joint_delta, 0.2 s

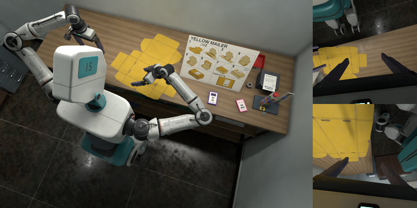R joints 84 57 -75 121 -65 61 -17, 371 -55 958, -4 70 -71, -97 14 19, 128. L joints 150 47 -119 104 131 -98 51, 372 236 1093, 0 0 -100, 0 100 0, 128. Torso joints 280. Base. Camera -85 -419 2035, 29 17 -94, 41 -91 -4

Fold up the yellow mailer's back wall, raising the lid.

R482504518508428553483500 L497503498507496506502500 T505 B500500500
